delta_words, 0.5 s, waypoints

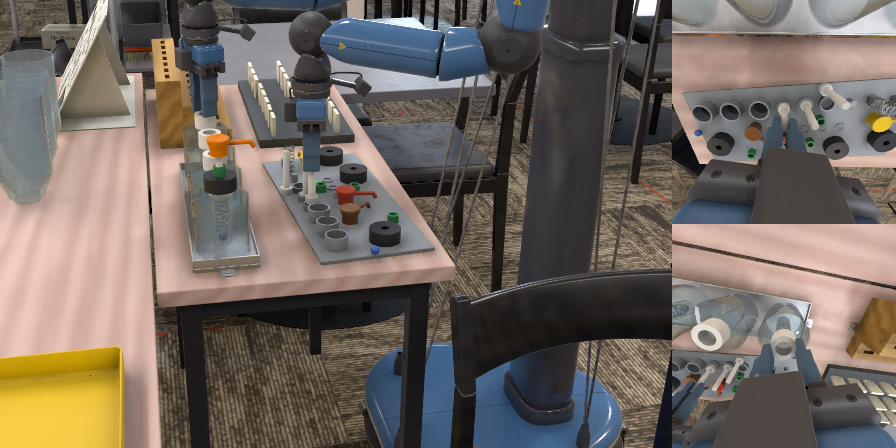R -239 547 1651, 0 100 0, -53 0 85, 33. L -39 600 1511, 0 100 0, -3 0 100, 10. Base. Camera 697, 0 43 90, 100 -1 0

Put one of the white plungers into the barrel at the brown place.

R right 6 up 13 near 3 L left 28 up 73 near 11 tipaway 0 close 10 B500500500
